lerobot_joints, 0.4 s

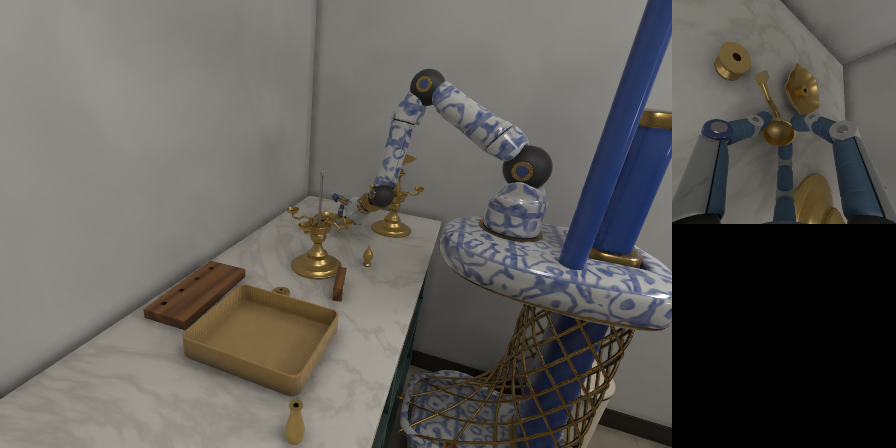R joints 17 55 15 120 39 -54 48, 581 -140 57, 63 -48 -61, -34 -88 35, 28, tips 0 -24 146, 15 8 143, -20 14 146. Torso joints 575. Base. Camera 203 1038 555, 30 -87 -39, -93 -35 7
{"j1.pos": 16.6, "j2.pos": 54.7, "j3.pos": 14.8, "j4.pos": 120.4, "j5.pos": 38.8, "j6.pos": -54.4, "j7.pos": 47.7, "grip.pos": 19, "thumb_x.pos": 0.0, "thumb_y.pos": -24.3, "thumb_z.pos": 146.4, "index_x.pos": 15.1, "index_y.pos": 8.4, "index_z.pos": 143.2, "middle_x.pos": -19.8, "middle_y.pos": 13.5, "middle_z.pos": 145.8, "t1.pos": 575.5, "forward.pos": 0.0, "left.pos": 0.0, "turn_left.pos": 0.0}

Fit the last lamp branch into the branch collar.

{"j1.pos": 16.8, "j2.pos": 51.6, "j3.pos": 14.9, "j4.pos": 121.9, "j5.pos": 39.9, "j6.pos": -53.0, "j7.pos": 46.8, "grip.pos": 8, "thumb_x.pos": 0.0, "thumb_y.pos": -11.3, "thumb_z.pos": 141.4, "index_x.pos": 7.1, "index_y.pos": 4.4, "index_z.pos": 140.2, "middle_x.pos": -6.8, "middle_y.pos": 0.4, "middle_z.pos": 138.8, "t1.pos": 575.5, "forward.pos": 0.0, "left.pos": -0.1, "turn_left.pos": 0.0}
